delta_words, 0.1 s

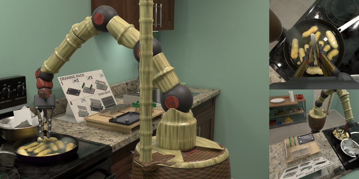R -396 490 1434, 8 90 -43, -99 1 -16, 13. Base. Camera 579, 0 20 98, 100 0 0

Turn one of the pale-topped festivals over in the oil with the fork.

R down 1 near 5 tipaway 5 tipleft 1 close 13 B500500500
